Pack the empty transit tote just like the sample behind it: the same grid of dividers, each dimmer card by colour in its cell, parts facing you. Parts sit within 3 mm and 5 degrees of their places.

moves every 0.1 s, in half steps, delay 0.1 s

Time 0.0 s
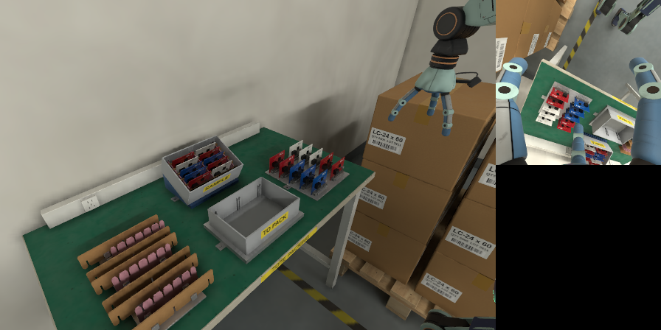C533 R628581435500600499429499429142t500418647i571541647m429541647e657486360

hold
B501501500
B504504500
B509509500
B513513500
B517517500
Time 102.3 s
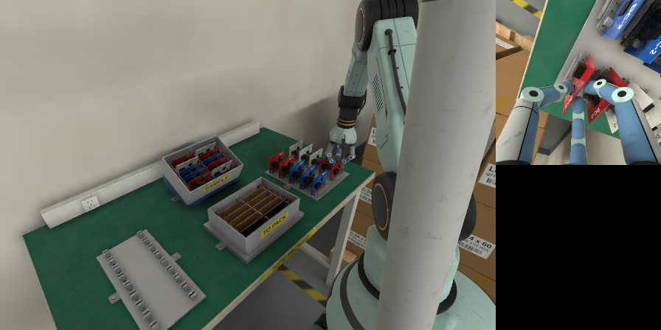C533 R585639469500600500431500572014t500485647i513508646m487508647e572515408

Rt500505500i496498500m504497500
R500500500t500505500i496498500m504497500
Rt500505500i496498500m505497500
Rt500500499i496497500m505497500
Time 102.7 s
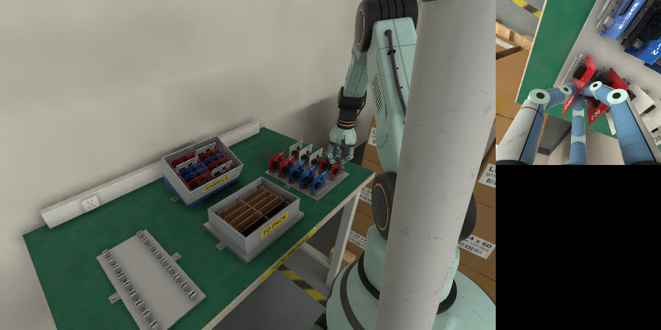C533 R585639469500600500431500572005t500490647i509506647m491506647e572516409

Rt500506497i495496497m506496496
Rt500516491i484489488m517489487
Rt500525484i474484477m526484476
Rt500527482i472483475m528482474
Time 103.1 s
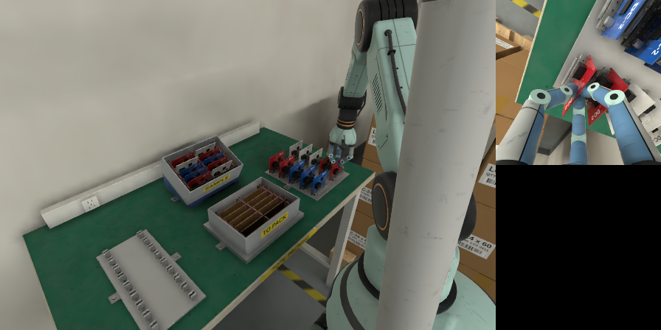C533 R585639469500600500431500572000t500492647i506504646m495504646e572516409

R500496500
R500482500i473483475
R500462500t500525483
R500434500
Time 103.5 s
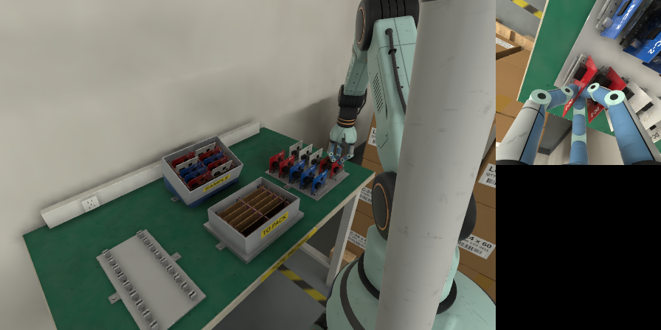C533 R585637469500600500431500572000t500493646i506504645m495504645e572515408

R497414496m528482474
R482414488
R463424477
R436452462
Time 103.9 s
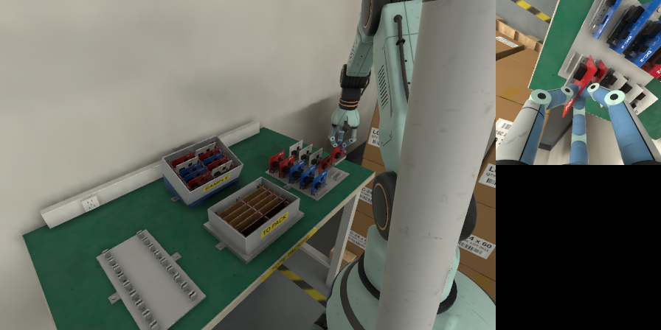C533 R582619468500600501431499572000t500493646i506504645m495505645e570506400

R417480452
R410496448
R408500447
R408500447
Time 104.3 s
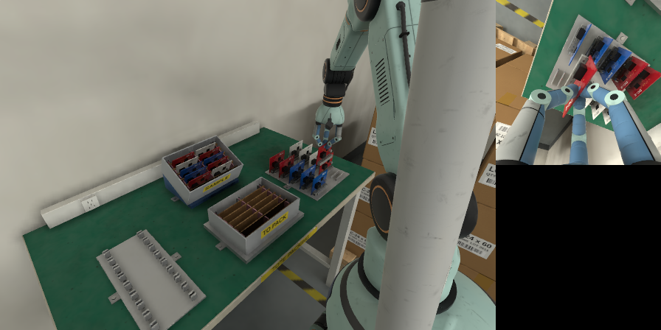C533 R565615457500600501431500572000t500493646i506504645m495505645e562499389

R408500447
R409500445
R409500445
R408500447
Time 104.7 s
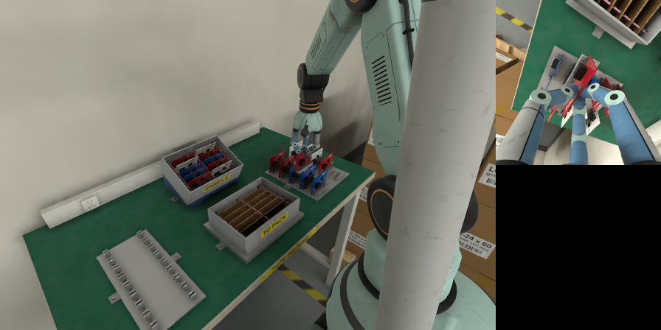C533 R544615445501600501431500572000t500493646i506504645m495505645e555495381

R410500448
R407500446
R407500446
R409502445
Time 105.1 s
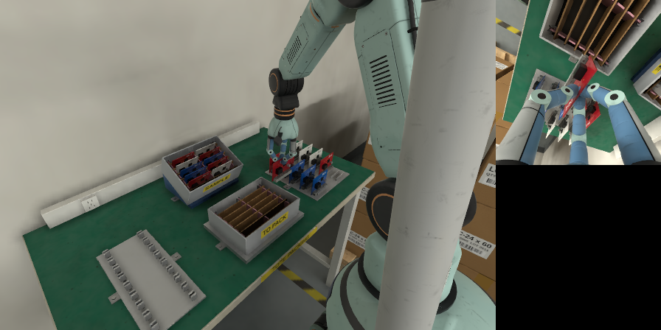C533 R524615433501600501431500572000t500493646i506504645m495505645e550493374

R409500445
R407500446
R408502447
R408510447
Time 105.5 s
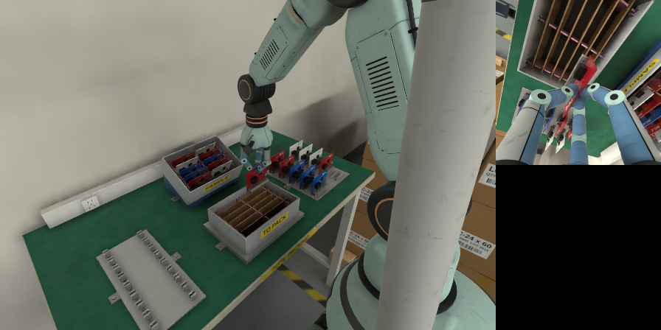C533 R504615421501600501431500572000t500493646i506504645m495505645e544493370

R415516451
R433520460
R455520475
R476512486
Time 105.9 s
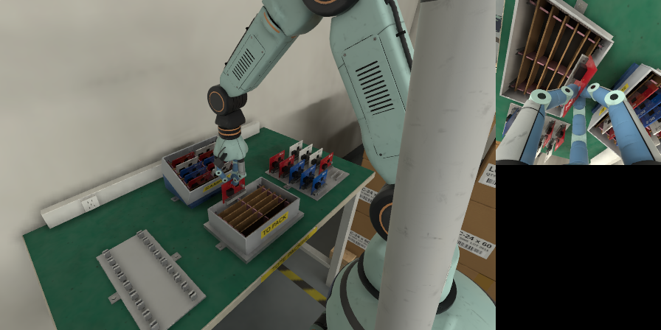C533 R488618411501600500431500572000t500493646i506504645m495505645e536496369

R493504496
R500500500499500502500
hold
R500502500
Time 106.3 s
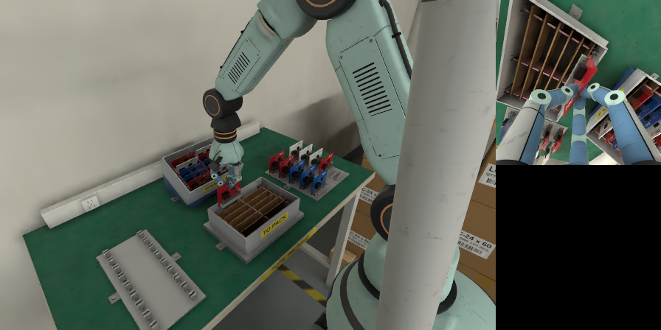C533 R486619410500600500431500572000t500493646i506504645m495505645e534497370

R502512501498500499500
R503522499497500498500
R501530498
R501534498
